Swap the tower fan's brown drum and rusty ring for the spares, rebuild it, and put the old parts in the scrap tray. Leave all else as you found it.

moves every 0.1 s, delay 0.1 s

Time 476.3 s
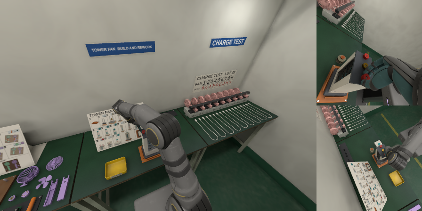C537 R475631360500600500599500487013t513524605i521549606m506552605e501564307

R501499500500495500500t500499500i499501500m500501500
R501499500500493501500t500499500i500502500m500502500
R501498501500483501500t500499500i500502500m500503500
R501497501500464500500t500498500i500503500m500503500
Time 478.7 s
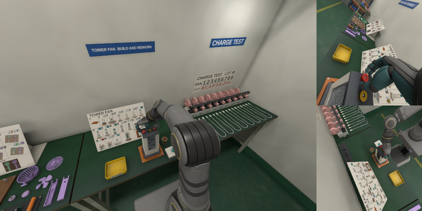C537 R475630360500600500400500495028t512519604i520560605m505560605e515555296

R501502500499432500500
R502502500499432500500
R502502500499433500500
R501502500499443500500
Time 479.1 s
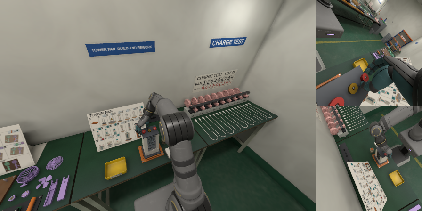C537 R475631360500600500436500423028t512519604i520560605m505560605e508565311

R500501500499465500500
R500500500500484500500
R501500500
hold
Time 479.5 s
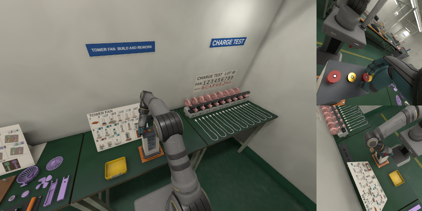C537 R475631360500600499472499404028t512519604i520560605m505560605e506569315

hold
Rt500505500i500495500m500495500
hold
Ri500495500m500495500
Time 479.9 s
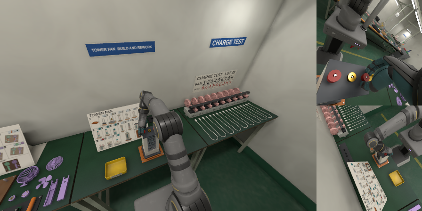C537 R475631360500600500472500404023t513521604i520557605m505557605e506569315

Rt500504500i500495500m500495500
Rt500499500i500495500m500495500
Ri500494500m500495500
Rt500503499i500498499m500499499
Rt501510498i499497499m500498499
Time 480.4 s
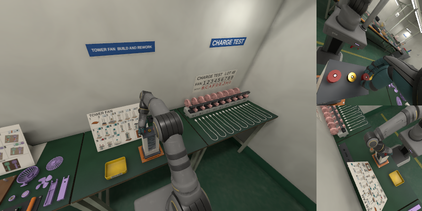C537 R475631360500600500472500404016t512523604i520552606m505552605e506569315

Rt501515496i499495497m500496497
Rt502515496i499494498m500494497
R501499500500503500500i499493497
R501499500500508500500i499493498
R501499500500520500500
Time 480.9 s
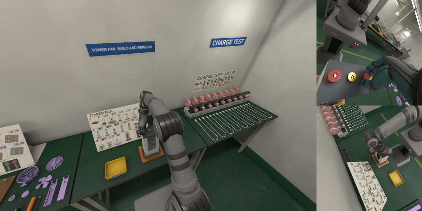C537 R475631360500600500471500404014t512525604i520552605m506552605e506569315

R500499500500537500500
R500499500500551500500
R500499500500558500500
R500499500500561500500
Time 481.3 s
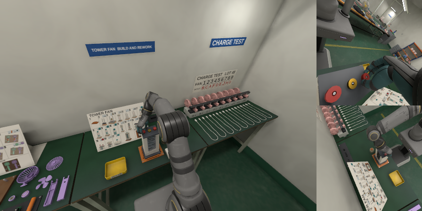C537 R475631360500600500432500427014t512525604i520552605m506551605e509564310

R500499500500561500500
R500499500500561500500
R500499500500561500500
R500499501500561500500
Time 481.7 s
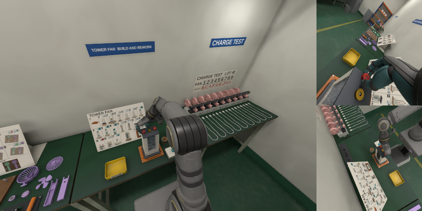C537 R475631360501600500400501501014t512525604i520551605m506551605e517554293

R500500501500561500500
R501500501500557500500
R501500501501551500500
R500500501501545500500
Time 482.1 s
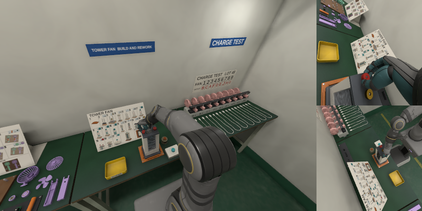C537 R475631361501600498420501559014t512525604i520552605m506552605e521552283

R500499501501541500500
R500499501501539500500
R500500501501538500500
R500500501500540500500
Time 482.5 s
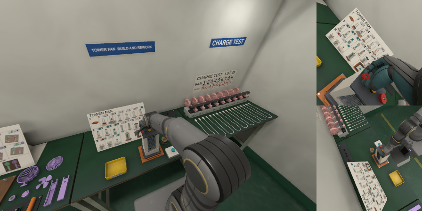C537 R475631360500600499463501593014t512526604i520552605m506552605e522551276

R500500501500546499500t504513496i498492498
R500499502500552499500
R501499502501557499500
R501499502502556499500
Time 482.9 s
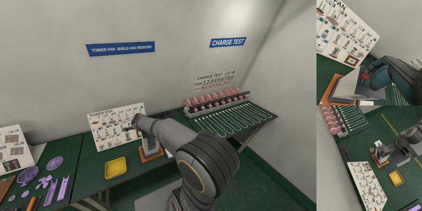C537 R475631360499600498512502599014t513526604i520552606m506552605e520551278

R501499502501541499500
hold
hold
R501499501500502499500
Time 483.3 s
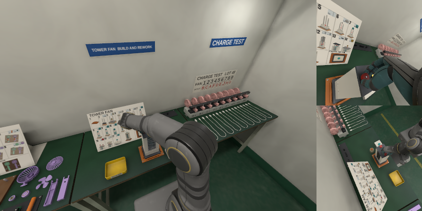C537 R475631361499600500553501585014t513525604i520552606m506551605e515553286

hold
hold
R501500501500512500500
R501500501500524500500
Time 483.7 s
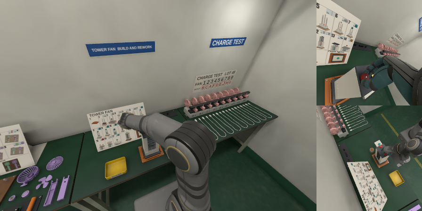C537 R475631361500600500556500583014t513525604i520552606m506551605e514553287

R501500501500529500500
R501499501500525500500
R501499501500516500500
hold
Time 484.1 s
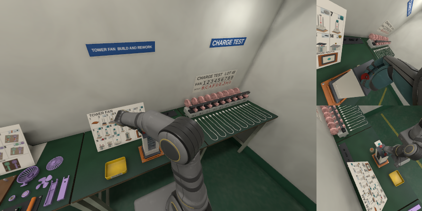C537 R475631361500600500578500562014t513525604i520551606m506551605e511555293

hold
hold
R502500501499512500500
R502500501499524500500
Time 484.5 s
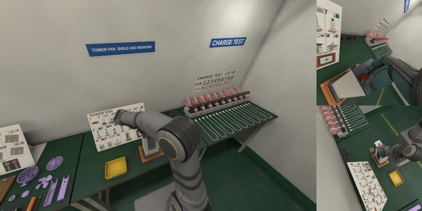C537 R475631361500600500581500558014t512525604i520551606m506551605e510556294

R501500501500529500500
R501500500500525500500
R502499500500516499500
hold
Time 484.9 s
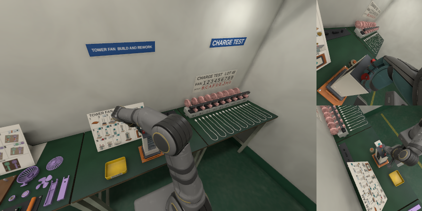C537 R475631361500600500595500532014t512524604i520551606m506551605e506559300

hold
hold
R501500500500512501500
R501500500500524501500
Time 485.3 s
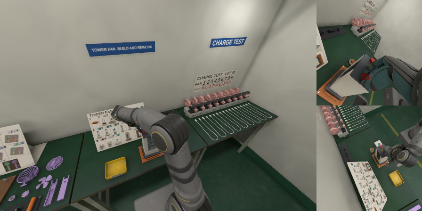C537 R475631361500600500596500527014t512524604i520551606m506551605e506560301

R502500500500529500500
R502499500500525500500
R501499500500516500500
hold
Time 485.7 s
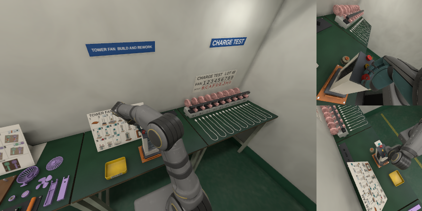C537 R475631360500600500600500500013t511525604i520549605m506552605e503562304

R501500500
Rt506515496i499496498
hold
Rt505511497m499495498
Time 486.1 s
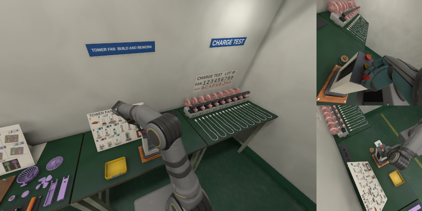C537 R475631361500600500600500496013t511525604i520549605m506552605e502563306

Rt502503499i500499500m500498500
Rt500499500i500500501m500501500
Rt500499500i500501500
Rt500499500i500502500m500502500
Rt500498500i500502500m500503500
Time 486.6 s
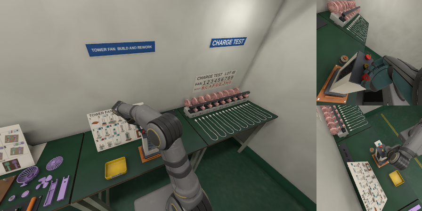C537 R475631361500600500600500496017t511522604i520551605m506553605e502563306

Rt500495500i500508500m500506500
Rt501494500i500508500
Rt501497500
Rt501500500
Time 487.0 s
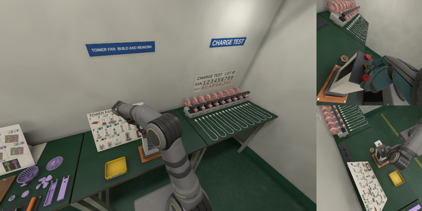C537 R475631361500600500600500495028t512518604i520558605m506559605e502563306

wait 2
Ri500501500
hold
R502500501
hold
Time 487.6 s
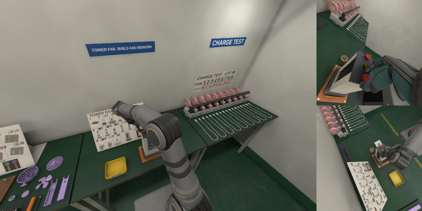C537 R475631361500600500600500495028t512518604i520559605m506560605e502563306

Ri500502500
hold
Ri501503500
hold
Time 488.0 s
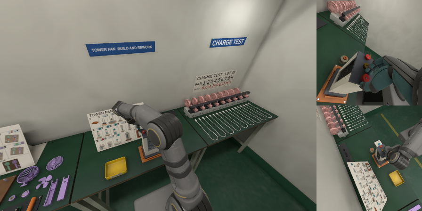C537 R475631361500600500600500495028t512518604i520559605m506560605e502563306

R501498500t501497500i501506501m500503500
R503489500498499501500t501492500i501513500m500509500
R506480499496497503500t500487500i500521500m500514500
R512477497487489510500t500483500i500527498m499517500
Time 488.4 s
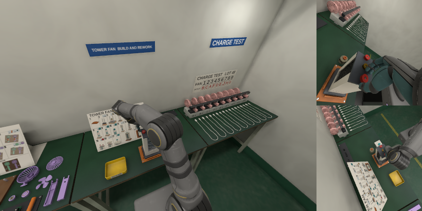C537 R476629360499600499600501496039t513514604i520566605m506565605e503563305

R517480494478482518500t500482500i499518499m499517500
R522484492471476525500t500483499i500510499m500516500
R524486492468473528500i500503500
R525488492468472529500
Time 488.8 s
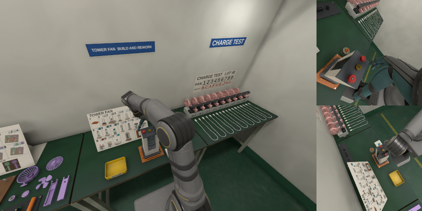C537 R482622357479592466594528517081t513491604i520590604m505588606e512559302

R524490492470471530500
R525492491477472535500
R526494491484473540500
R526495491489474543500
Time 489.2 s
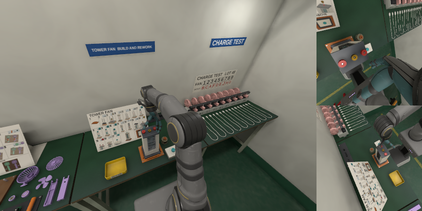C537 R490618352465564432566569530081t512490603i520589604m506589605e519557302

R525497492492475544500
R525498493499476544500
R526498494507479544500
R526499495515482544500
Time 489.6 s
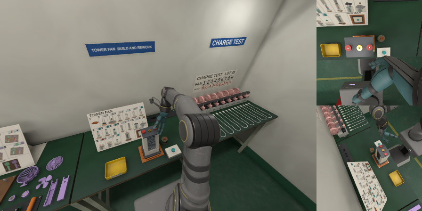C537 R497617349459542419519591538081t512490603i520589604m506589605e525557301

R526502496521485543500
R526508498528488538500
R527515500535491533500
R527526501541494526500
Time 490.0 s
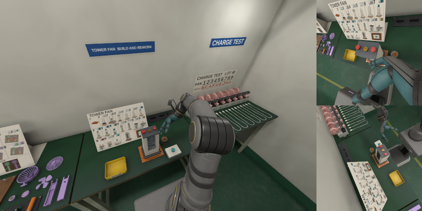C537 R506618348453542422468574559081t512490603i520589604m506589605e530555296

R526537502545497519500
R525547504545500508500
R522555506543502497500
R519559508538504489500
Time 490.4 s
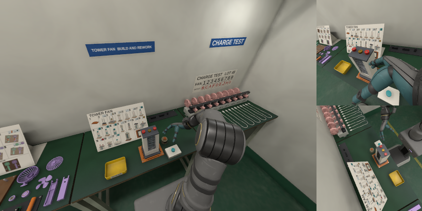C537 R514632350444565449454526585081t513490603i520589604m506589605e532554291

R516561510533504485500
R515562512527503481500
R513562514523502476500e517509517
R511560516518501471500e516510519
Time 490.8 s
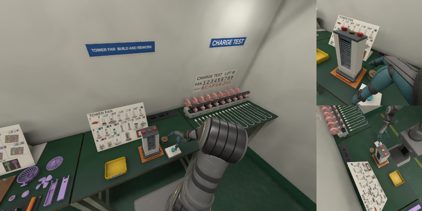C537 R521657356459590485461498592081t513490603i520589604m506589605e536555294

R510557516514501467500e513512522
R507548513509500470500
R505538510506500476500
R503524506503499484500
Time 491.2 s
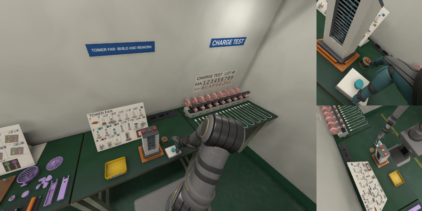C537 R525675361492600498461499592081t513490603i520589604m506589605e540560302

R501513504
R500504503501500496500
R500501502
hold
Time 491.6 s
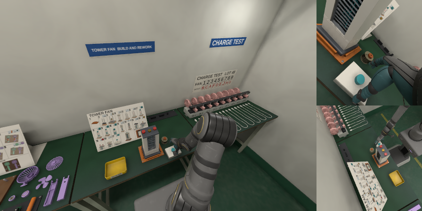C537 R526678362500600499461501592081t513490603i520589604m506589605e539561305

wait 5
R499500501
hold
hold
hold
R499509500
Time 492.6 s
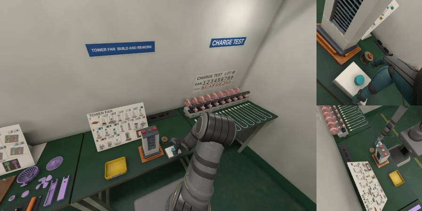C537 R526678362500600499461500592081t513490603i520589604m506589605e539561305

R499518499
R499523499e492513523
R500522499e488512523
R500519500
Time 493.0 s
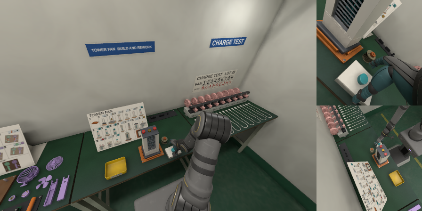C537 R525683361499600499461500592081t513490603i520589604m506589605e538564310

R500516500501501499500
R500511500
R500505500
hold
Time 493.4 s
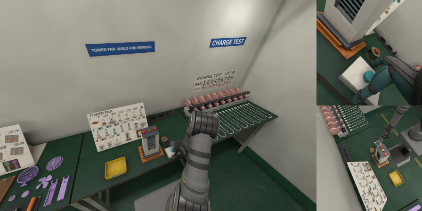C537 R525689361500600500461500592081t513490603i520589604m506589605e535567316

hold
hold
Rt500509501i500495501m500495500
hold
Rt500508501i500494501
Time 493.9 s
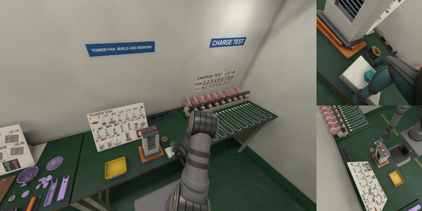C537 R525690361500600500462500592077t513496604i520585605m506586605e535568316

Rt500501500i500495500m500496500
Ri500495500m500495500
Ri500501500
Rm500495500
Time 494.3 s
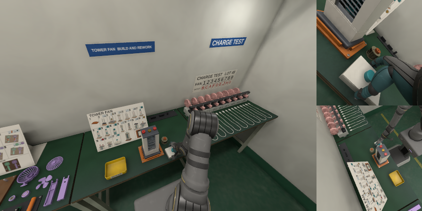C537 R525690361500600500462500592073t513496604i520581605m506581605e535568316

Rt500510502i500495501m500497500
Rt501530500i499484501m500488499
Rt502547493i498475499m499479497
R500494501t503551489i498474499m499475496e496495495
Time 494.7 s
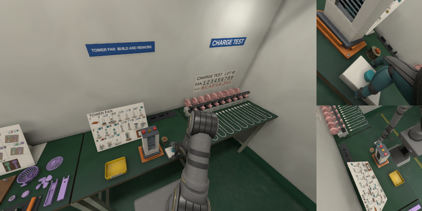C537 R525690361500600500462500592068t513500605i520580606m506580605e535568316

R500482501t503549489e492488486
R498466501e491477472
R497450502499500501500i499473499e492470457
R494440504e491469447
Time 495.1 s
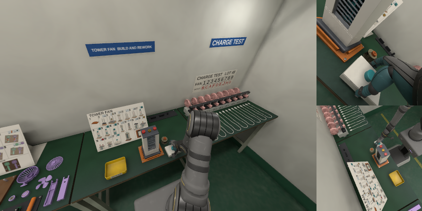C537 R525680362500600500461500592067t513501605i520580605m505580605e533561308

R491435508
R488434510500500499500
R487434511
R486434511
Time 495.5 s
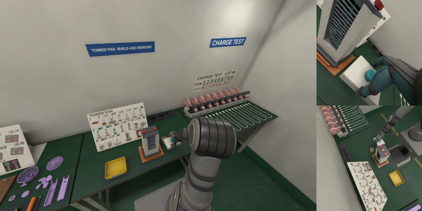C537 R521657365500600500461500592067t513501605i520580605m505580605e527553289

R486434511
R486434511
R484435511499501500500
R482438512
